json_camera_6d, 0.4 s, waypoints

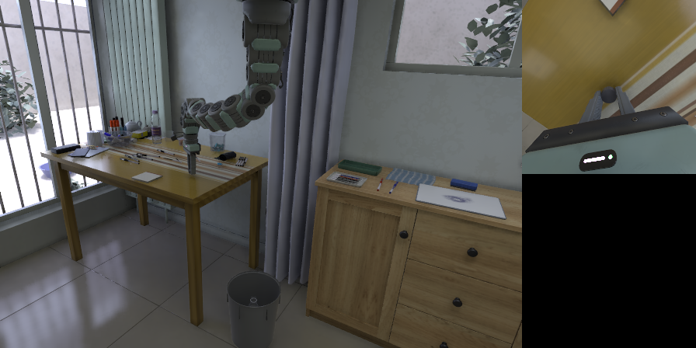R -346 -17 1641, -4 94 34, -50 -32 81, 30. Base. Camera 1333, 4 -94 -34
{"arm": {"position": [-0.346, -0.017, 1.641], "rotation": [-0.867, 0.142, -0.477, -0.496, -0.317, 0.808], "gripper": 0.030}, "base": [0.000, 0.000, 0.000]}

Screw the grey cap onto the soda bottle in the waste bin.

{"arm": {"position": [-0.329, -0.048, 1.617], "rotation": [-0.544, 0.309, -0.780, -0.839, -0.198, 0.507], "gripper": 0.000}, "base": [0.000, 0.000, 0.000]}
